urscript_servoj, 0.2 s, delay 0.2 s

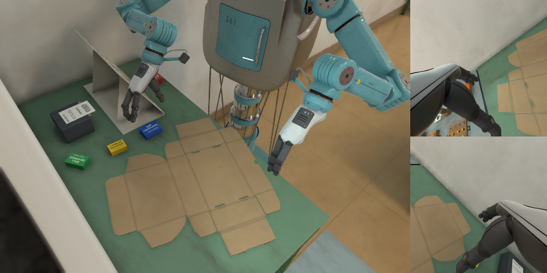R joints 70 21 -70 99 34 -88 73, 534 -48 249, 3 8 -100, 100 -5 3, 96, tips 15 -12 123, 21 106 124, 4 106 125. L joints 26 57 -7 120 51 -88 29, 455 364 282, 0 0 -100, -100 0 0, 96, tips 15 12 123, 21 -106 124, 4 -106 125. Torso joints 410. Base. Camera 944 489 849, -53 -41 -74, -63 78 2
servoj([1.2208, 0.3731, -1.2226, 1.7363, 0.5941, -1.5310, 1.2683]) # right
rq_move(0) # right
set_thumb([0.015, -0.012, 0.123]) # right
set_index([0.021, 0.106, 0.124]) # right
set_middle([0.004, 0.106, 0.125]) # right
servoj([0.4481, 0.9987, -0.1185, 2.0990, 0.8914, -1.5336, 0.4999]) # left
rq_move(0) # left
set_thumb([0.015, 0.012, 0.123]) # left
set_index([0.021, -0.106, 0.124]) # left
set_middle([0.004, -0.106, 0.125]) # left
set_torso([0.410])
set_base([0.000, 0.000, 0.0000])

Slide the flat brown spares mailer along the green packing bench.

servoj([1.2275, 0.3692, -1.2198, 1.7323, 0.6418, -1.6825, 1.3068]) # right
